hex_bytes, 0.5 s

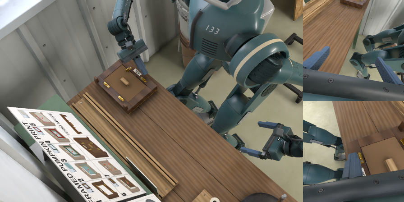R -143 1238 800, 43 70 -58, -80 0 -60, 0. L 243 1201 487, -69 56 46, 59 7 80, 110. Base. Camera 1307, -8 88 47, 100 9 0

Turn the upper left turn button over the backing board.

7FA81E91379F7F5857FF3800800800800800800000800800800
